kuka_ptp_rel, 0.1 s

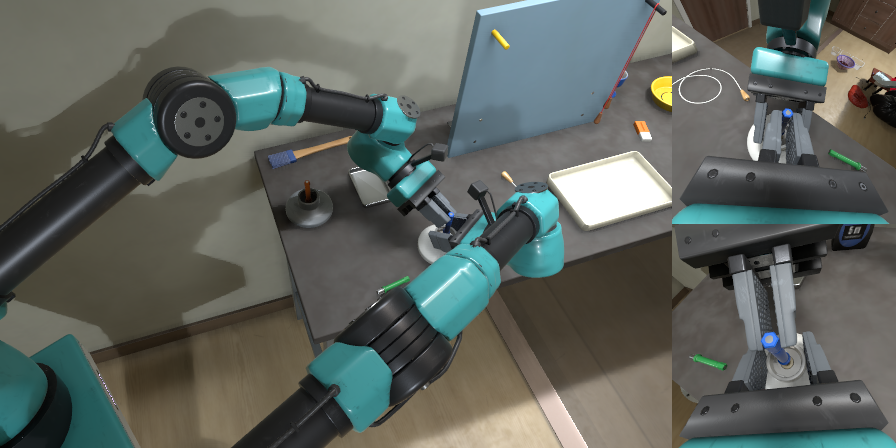R joints -4 79 31 40 82 74, 803 -24 836, -17 85 -50, 98 20 1, 45. L joints -6 67 56 55 54 -108, 801 -14 876, 17 -89 -43, -98 -19 0, 10. Camera 275 -365 1664, 36 47 -80, 78 -62 -1

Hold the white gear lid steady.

R: GRIP(34.9)
L: PTP_REL {A1 0.04, A2 0.13, A3 -0.05, A4 0.04, A5 -0.02, A6 -0.11}
L: GRIP(0.5)
